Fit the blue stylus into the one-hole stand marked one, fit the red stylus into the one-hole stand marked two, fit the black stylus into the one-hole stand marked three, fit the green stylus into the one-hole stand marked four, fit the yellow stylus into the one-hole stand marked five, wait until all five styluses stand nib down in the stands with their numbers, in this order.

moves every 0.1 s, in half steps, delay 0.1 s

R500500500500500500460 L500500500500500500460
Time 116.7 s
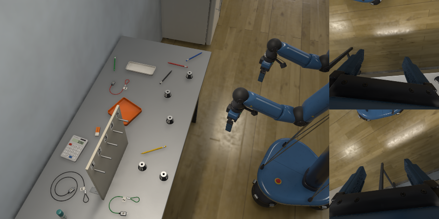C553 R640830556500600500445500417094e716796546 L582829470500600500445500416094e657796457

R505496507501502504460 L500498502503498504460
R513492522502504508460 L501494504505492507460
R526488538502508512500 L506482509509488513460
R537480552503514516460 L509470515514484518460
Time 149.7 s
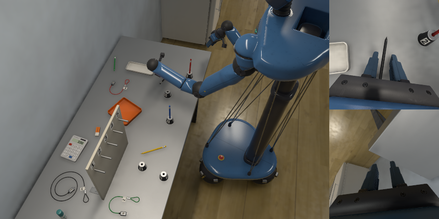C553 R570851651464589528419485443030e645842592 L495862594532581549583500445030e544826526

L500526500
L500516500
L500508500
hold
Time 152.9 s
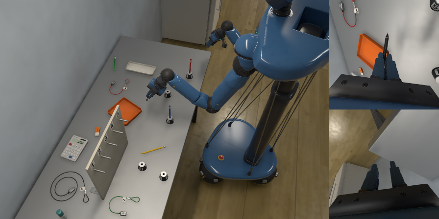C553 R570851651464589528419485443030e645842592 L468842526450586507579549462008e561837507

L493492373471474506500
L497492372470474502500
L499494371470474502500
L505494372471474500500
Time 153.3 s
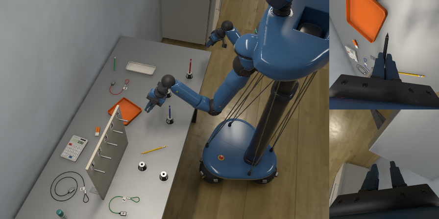C553 R570851651464589528419485443030e645842592 L467840498447582479583545468008e562838504

L510494373472472496500
L514494372472472492500
L518494373473472489500
L522494375475472489500
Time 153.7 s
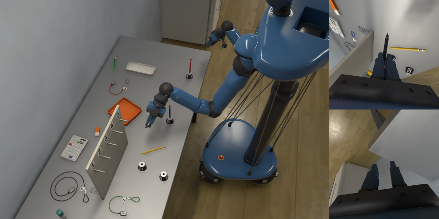C553 R570851651464589528419485443030e645842592 L470839471457577453590536477008e562838500

L527496376475472487500
L533496376476472485500
L538496379478472482500
L542496383479474480500
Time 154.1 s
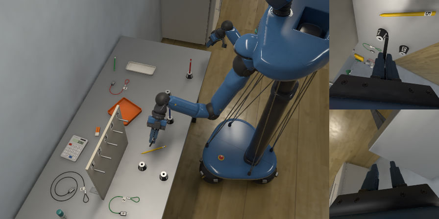C553 R570851651464589528419485443030e645842592 L476837444477571433597524492008e558836496

L546496388481474477500
L547500402483476477500
L541504422485480477500
L528514449488488480500
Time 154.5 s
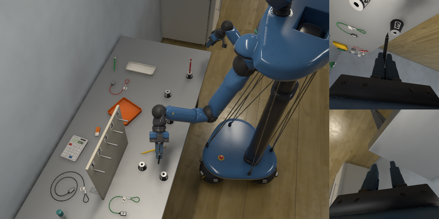C553 R570851651464589528419485443030e645842592 L486837421501563422599508508008e555834490

L513520477493494487500
L505516493
L502506498500500498500
hold
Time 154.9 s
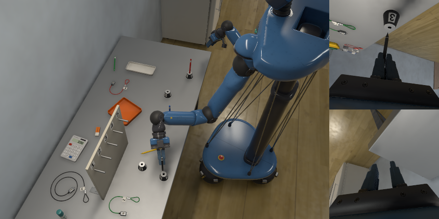C553 R570851651464589528419485443030e645842592 L489840416509559420599500512008e554834488

hold
L501502496
L505506493
L505510493
L503512493
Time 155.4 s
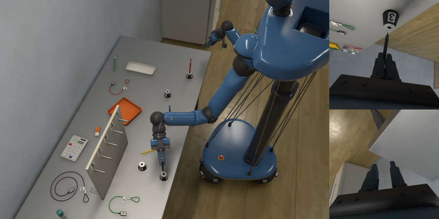C553 R570851651464589528419485443030e645842592 L490841415510559420599500512008e554834488

L501520496
L502526500
L500528500
L500528500
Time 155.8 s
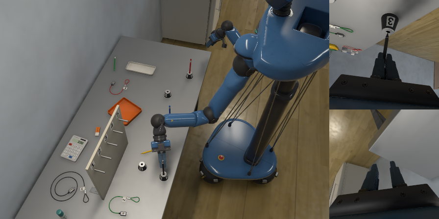C553 R570851651464589528419485443030e645842592 L490845414510559420599500512008e556835488

L500526500
L500522500
L500514500
L500510502
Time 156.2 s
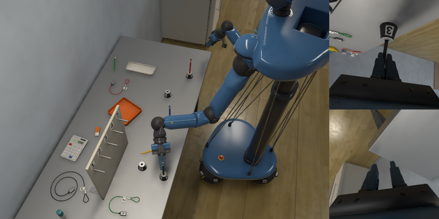C553 R570851651464589528419485443030e645842592 L490851414510559420599500512008e557835489

hold
L500500500
hold
hold
L500498500500500500522
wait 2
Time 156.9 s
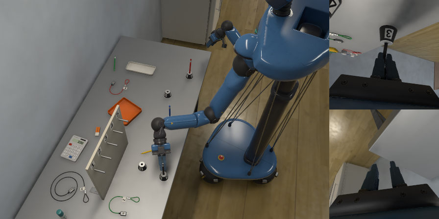C553 R570851651464589528419485443030e645842592 L490852414509559420599500511008e557835489

hold
L502500500
hold
hold
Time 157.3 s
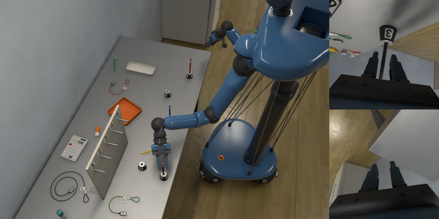C553 R570851651464589528419485443030e645842592 L490852414509559420599500511030e558835489

hold
hold
hold
hold
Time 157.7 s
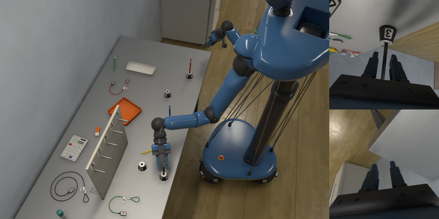C553 R570851651464589528419485443030e645842592 L490852414509559420599500511030e558835489

hold
R503500512500510498500 L499490513
R504502528499520494500 L498480529
R507504552500530492500 L504476546500504502500
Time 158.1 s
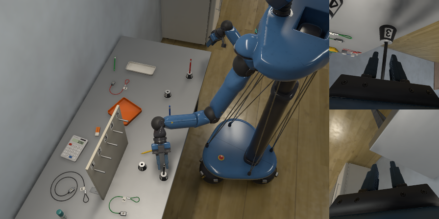C553 R571851652466589530416486447030e644842593 L490850416509559420599500512030e558835489

R512504575500538490500 L515478560500508502500
R517504590499546488500 L537490566501510504500
R518504596499552486500 L555502564503512505500
R520506594499554486500 L557508557503512505500
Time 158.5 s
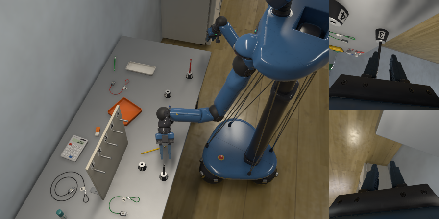C553 R573853669485592537403494475030e635841601 L495847429503560420600503505030e564838494

R522504592499556486500 L549506549503510505500
R521504590499556484500 L538506535501508504500
R521506588499556484500 L523504524500504502500
R521506588501556485500 L511502512
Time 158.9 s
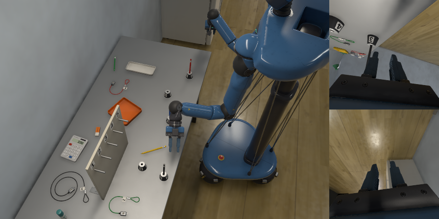C553 R578854690511593536402505517030e622836615 L505849439494561421600506498030e581841499

R518504586501556485500
R520502586501556485500
R524502583501554485500
R525498570501550487500
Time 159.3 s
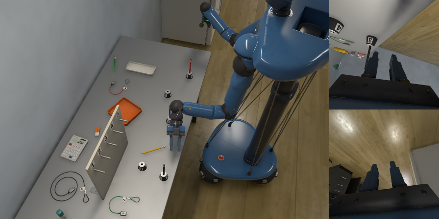C553 R582855709535590526419515556030e612826631 L505849440494561421600506498030e583841499

R524494554499542488500
R517494533500532492500
R511496514503522493500
R505498503
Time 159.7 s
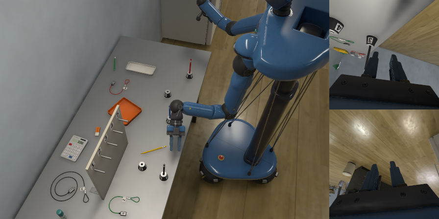C553 R587855719549586514440521577030e605812646 L506849440494561421600506498030e582841499

R500498500500502500500
hold
hold
hold
B501500505
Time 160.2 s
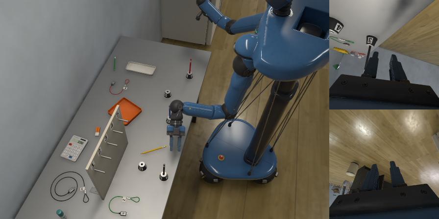C553 R587854719550586513443521579030e605811647 L506849440494561421600506498030e582841499

B503500513
B505499523
B508499532
B510499541
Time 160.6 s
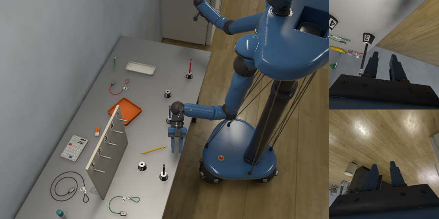C553 R579854718549586515439521577030e600811647 L509849436497561421600506502030e583841498

B511499548
B513498556
B515498563
R500498500 B516499568
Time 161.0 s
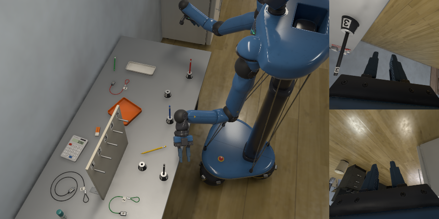C553 R549855711546586522429521567030e580811644 L520849422509561421599506516030e585841494

B516499573
B518499577
B518498579
B519498580
